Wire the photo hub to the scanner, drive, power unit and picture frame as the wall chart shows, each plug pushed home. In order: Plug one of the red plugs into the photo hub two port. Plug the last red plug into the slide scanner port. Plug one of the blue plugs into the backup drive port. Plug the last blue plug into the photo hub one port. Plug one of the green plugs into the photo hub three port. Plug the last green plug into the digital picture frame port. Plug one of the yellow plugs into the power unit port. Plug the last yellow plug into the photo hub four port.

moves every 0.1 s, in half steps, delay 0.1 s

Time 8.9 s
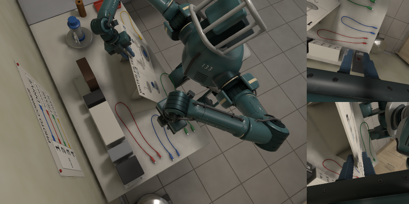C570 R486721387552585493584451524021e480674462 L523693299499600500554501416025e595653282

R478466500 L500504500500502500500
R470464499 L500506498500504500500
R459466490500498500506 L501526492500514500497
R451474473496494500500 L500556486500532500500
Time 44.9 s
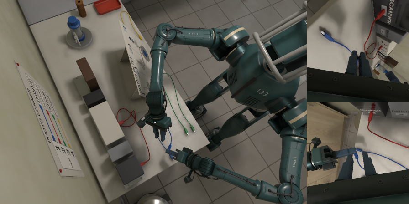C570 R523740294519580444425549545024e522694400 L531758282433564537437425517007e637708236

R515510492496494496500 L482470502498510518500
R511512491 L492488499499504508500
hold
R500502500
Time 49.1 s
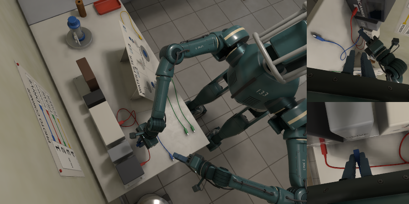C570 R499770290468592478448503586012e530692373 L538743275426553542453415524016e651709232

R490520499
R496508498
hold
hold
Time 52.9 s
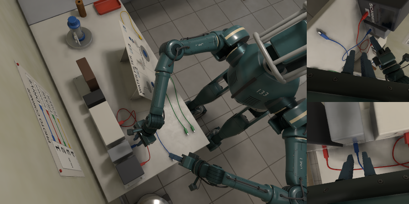C570 R497763293469591474447507585026e528689378 L534748275436567537432428513019e641704235

R517470504482486486500 L473536495502464447500
R512476503485488488500 L477530494499468458500
R508484501487490491500 L483522496499478470500
R504490500493494495500 L490512499498486482500
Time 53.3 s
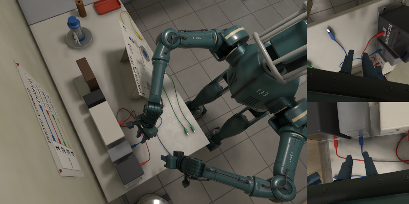C570 R501756294482589459440523577027e525688389 L528756274458588525409459491022e623698243

R502496500498498496500
hold
hold
hold
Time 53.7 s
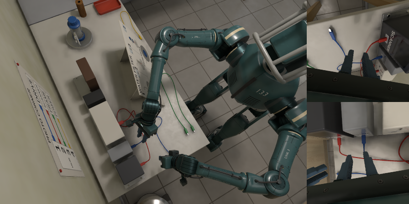C570 R502755294486589456439527574027e524689391 L526757274464591522407467485022e618697245

B497501500
B487505500
B474510500
B466513500
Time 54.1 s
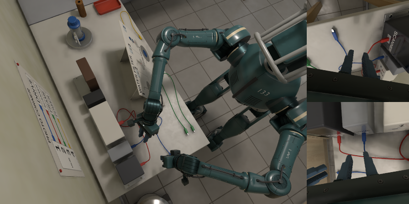C570 R505755295486589456439527574027e527689392 L530758274464591522407467485022e621697246

B468513500
B479508500
hold
hold
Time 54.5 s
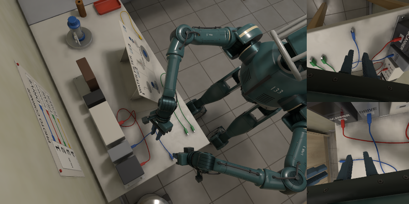C570 R518754298485589456439527574027e540689394 L543757277464591522407466485022e634697249

hold
hold
hold
hold
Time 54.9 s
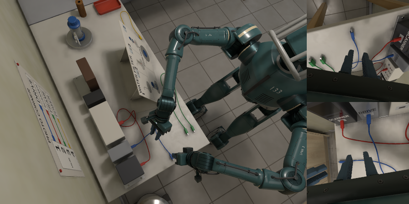C570 R517755298486589456439527574027e540689394 L542757277464591522407467485022e634697249

R500500500 L498506500499494494500
R502498500498498498500 L494512501498486486500
R502496500 L490522503495476474500
R502496502496498498500 L490528503492468465500
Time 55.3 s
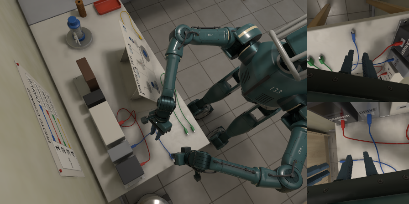C570 R517754298487588455439528574027e540690395 L541759277470593518406474479022e631697251

R504496500496496496500 L492528503488462461500
R504496500496496496500 L496526504486462463500
R502496500496498498500 L498518504489470473500
R502498502498498498500 L500510502492482483500
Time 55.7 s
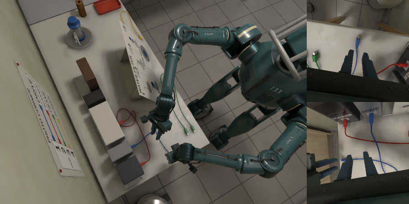C570 R518753298489587452438532571027e539690396 L539765278493600505411497455022e618698263

L502504500495492492500
hold
L500500500500500500500
hold
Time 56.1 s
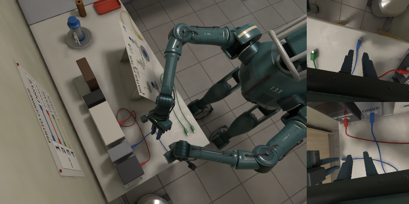C570 R518753298490587451437533571027e539691397 L540766278498600502414500449022e614699268

hold
L503510494500500502500
L507522487498500502500
L510538481498500504500e508506485
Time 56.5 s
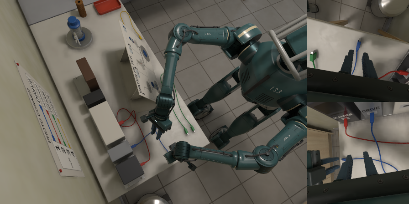C570 R518753298490587451437533571027e539691397 L540768277498600502414499449022e614699267

L510550481498500504500
L508550485498502504500
L505544491
L502532496
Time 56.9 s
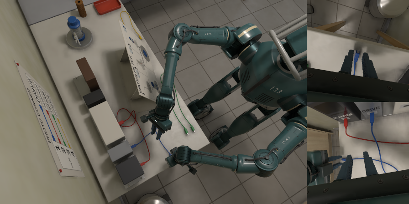C570 R518753298490587451437533571027e539691397 L542778274495600501413496450022e616702264

L500522500
L500512502
L500506500
hold
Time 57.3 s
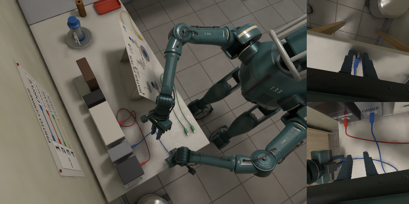C570 R518753298490587451437533571027e539691397 L542782274495600501413496450022e616705264

hold
L500500500500500500478
hold
hold
hold
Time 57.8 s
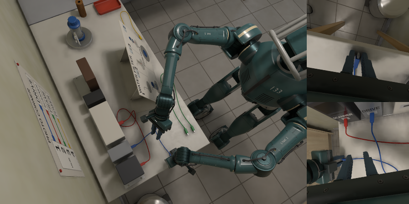C570 R518753298490587451437533571027e539691397 L542782273495600501413496450013e616706264

hold
hold
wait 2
L500488500
R502500498498500500500 L500478500502504504500
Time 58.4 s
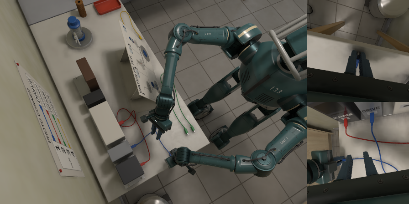C570 R518753298490587451437533571027e539691397 L542782273495600501413496450009e616706264

R506500495494496497500 L494478503508522517500
R508496495489492495500 L489482507515540530500
R510490497487490493500 L481482512518548538500e547510453
R514484500485488492500 L475480515517552544500e547518457
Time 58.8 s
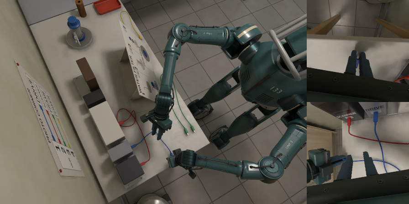C570 R519753297494584446436538566027e538692399 L540777274480597511406485468009e622704258

R515478504485488492500 L470472517512552551500e544522461
R515474506485490494500 L466462520508550553500
R515472508485490494500 L462448522504548556500
R515470508483490494500 L460438525502546558500
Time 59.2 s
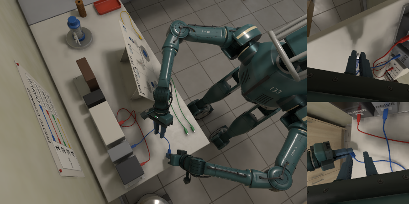C570 R523748298504578437433549556027e537696405 L533770278454583531413450502009e631709250

R519474504485490494500 L458428523500540556500
R518480498487492493500 L460426521498532551500
R515498488491494495500 L473446515498520534500e500516502
R510512481 L487472509498510518500e498504502
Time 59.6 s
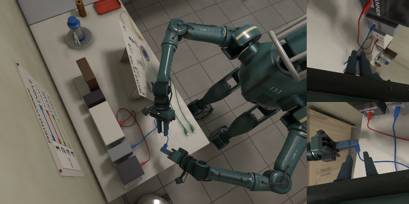C570 R526743299512570430432557546027e537699411 L525755283435561546442422523009e635717248

R504510483 L494490503
hold
R498502500498500500500
hold
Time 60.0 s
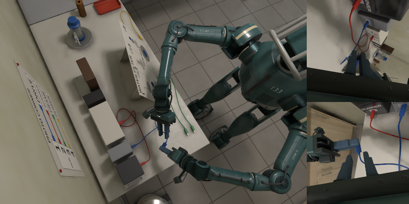C570 R527744296513570429432558545027e537700408 L524753284434558547447419525009e635717248

R500500500500500500500
R502500500
R505510493
R508522485
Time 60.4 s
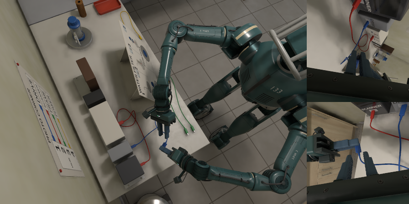C570 R527745296512569429432558545027e537700409 L524753284434558547447419525009e635717248

R511532475502500498500
R513538470
R509534473
R506526477
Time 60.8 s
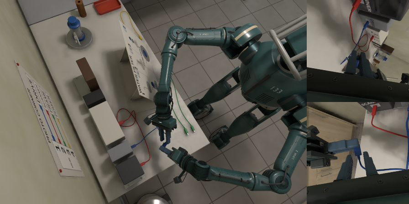C570 R530752290513570430432558545027e537703403 L524753284434558547447419525009e635717248

R502514486
R501506494
R502502498
hold
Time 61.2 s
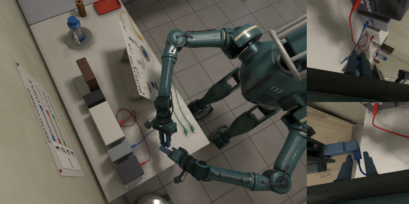C570 R530755288513570429432558545027e537705400 L524753284434558547447419525009e635717248

hold
R500500500500502500473
hold
R500500500500500500500
hold
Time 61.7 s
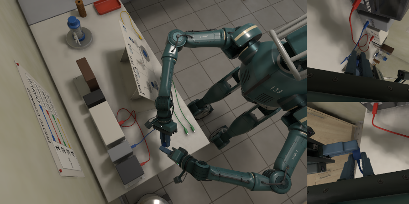C570 R531755288513570429433558546017e537705400 L524753284434558547447419525009e635717248

hold
hold
L500500500500500500510
L500500500500500500509
hold
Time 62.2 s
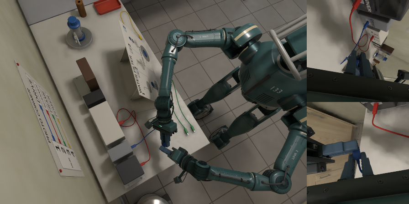C570 R531755288513570429433558545016e537705400 L524753284434558547447419525014e635717248

hold
L504496498
L513488491
R494498501502502502500 L530472479
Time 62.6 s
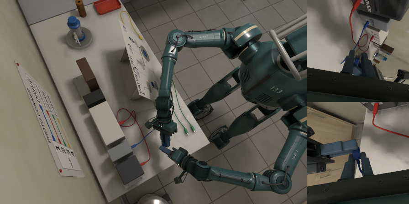C570 R531755288513570429433558545016e537705400 L525752283434558547447419525018e635717248

R488492501504502504500 L548458464
R461486508511510511500 L550460462
R418482523527524523500 L537474474e538482480
R392492538536532530500e513432470 L519488488
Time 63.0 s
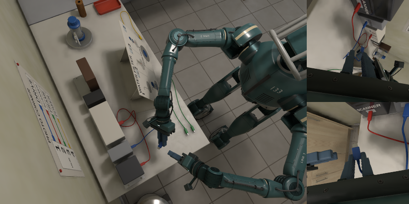C570 R524753289504575434432551553016e537702399 L534744276433558547447419525018e644714243

R387510551534536534500e515438472 L506500495
R394534560530536537500e511460477 L498506500
R403556565526534537500 L494508503
R418568559522528532500 L494506503
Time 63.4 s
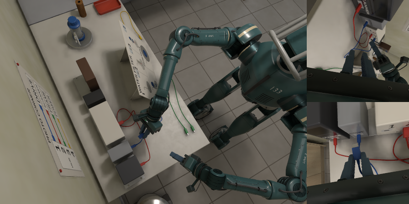C570 R500757300469585458441517579016e540690393 L535744276434558547447419525018e646713242

R439572549515520525500e495536489 L496506502
R459566533508512517500 L496504502
R472550519503506510500
R485530508500502504500
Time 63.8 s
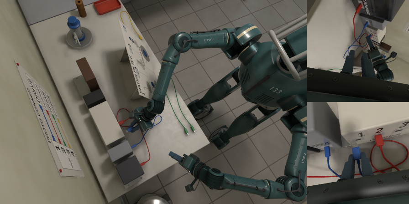C570 R488771310450581471450501587016e540695391 L534745276434558547447419525018e646713242

R492518503
R496510502
hold
hold
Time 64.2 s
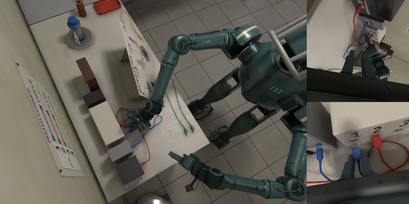C570 R486775310449581471451500587016e539698390 L534745276434558547447419525018e645713242

hold
R500500498
R498498496
R496498496500500502500
R496498496
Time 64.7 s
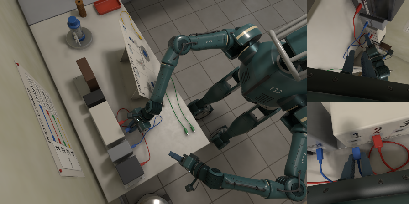C570 R486774310449581471451500587016e539698390 L534745276434558547447419525018e645713242

R496498496
R493500495
R491500495
R489500495
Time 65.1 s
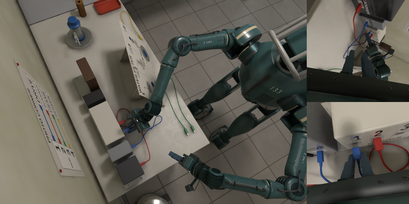C570 R485774309448581471451500587016e540699389 L534745276434558547447419525018e645713242

R489500495
R487500493
R485500492
R483500490
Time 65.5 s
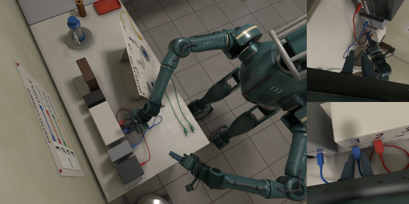C570 R483774308449581472451499587016e540700387 L535745276434558547447419525018e645713242

R485500492
R496500496
R498500498
hold
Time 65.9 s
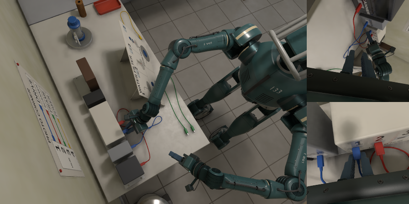C570 R482774308449581472451499587016e540700387 L534745276434558547447419525018e645713242

R498500498500500500500
hold
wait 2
R500500500
R502500500498500502500
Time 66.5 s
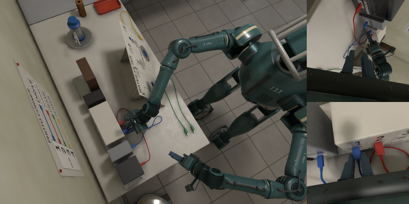C570 R482774308449581472451499587016e540700387 L534745276434558547447419525018e645713242

hold
hold
R502500500500500498510
R502500500500500500509
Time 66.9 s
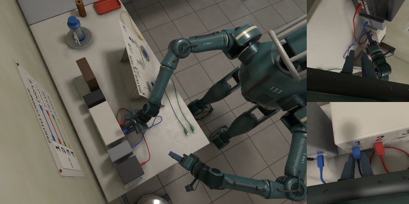C570 R482774308448580471451500587016e540700387 L534745276434558547447419525018e645713242

hold
hold
R500498500
R498494500
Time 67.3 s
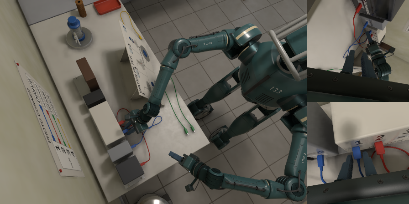C570 R483774308448580471451500587025e540700387 L534745276434558547447419525018e645713242

R498490500
R496478498
R500462496 L500502502500498496500
R519438492502498500500 L503504508501496490500
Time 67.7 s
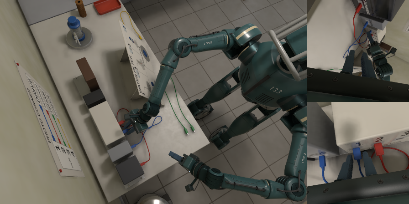C570 R482772308448580471451500587025e540699387 L534745276434558547447419525018e645713242

R545422487504496498506 L506508515502492482505
R563430487505494491500 L513518527500482468500
R571450488506490483500 L520524538501474458500
R573462490508486477500 L525528546499470452500
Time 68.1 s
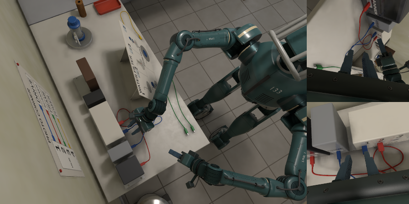C570 R491757305451582472449499586031e541690389 L536747280440567543434428520023e643708243

R572468494507486473500 L532532549498466450500e459446527
R572472496507484471500 L538532554496462450500e455446533
R574472500509480469500 L543534558493460451500e454450539
R577470502508478467500 L549536561489458451500e447458548
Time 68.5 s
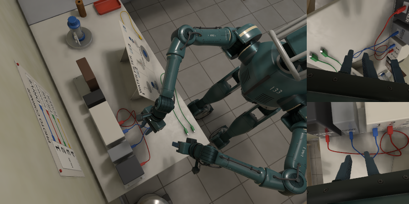C570 R507749304470591472440505580031e542685391 L543754291459587529409458500023e635697248

R577468504506478465500 L555536564487456451500e444462557
R573472506504478467500 L555534564485456457500e448468558
R563474505505478469500 L553532561484460464500
R547482503503484475500 L543524546487470473500
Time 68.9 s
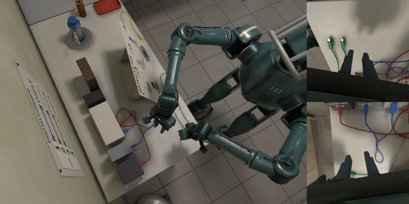C570 R523743305498596474430518570031e542685393 L554762305486598511405489472023e623689260

R528490501500490486500 L527514527490482485500
R514496502501496494500 L513506513495492492500
hold
R500500498500500498500 L500502500
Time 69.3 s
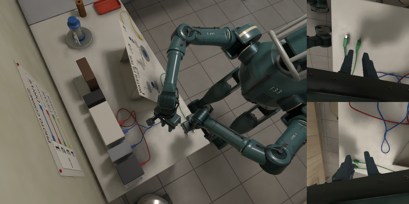C570 R530740306512596476427525564031e541686392 L561766312498600502410500457023e618687267

hold
R500500500
hold
L501510494500500502500
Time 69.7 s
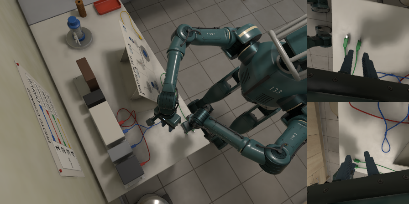C570 R530740305513596476427526564031e541686392 L561766312499600502410500457023e618687267

L505522487500502504500
L506538483498502504500
L506550481498502504500e503518490
L505550487e499518494
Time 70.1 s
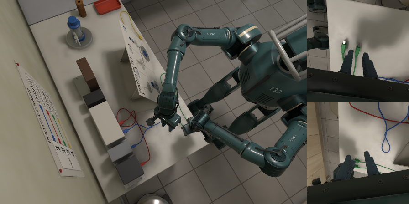C570 R530740305513596476427526564031e541686392 L562772309496600502409497458023e618689265

L503544492500502502500e496520498
L502532496
L500520498
L500510500
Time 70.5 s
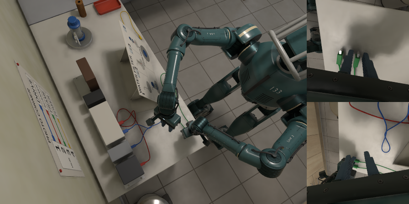C570 R530740305513596476427526564031e541686392 L562781307495600502409496459023e618694264

L500506500
L500504500
hold
hold
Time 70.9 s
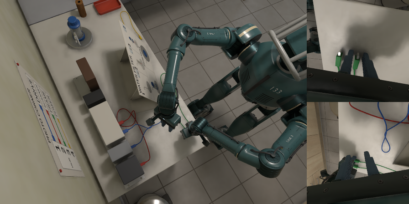C570 R530740305513596476427526564031e541686392 L562782307495600502409496459023e618695264

L500500500500500500477
hold
hold
hold
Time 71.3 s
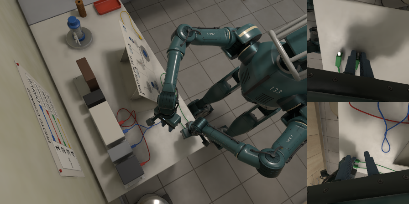C570 R530740305513596476427526564031e541686392 L562782307495600502409496459010e618695264

hold
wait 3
L500488498
R504498500 L499474492500504504500
R524492499501496494500 L490456467508516515500
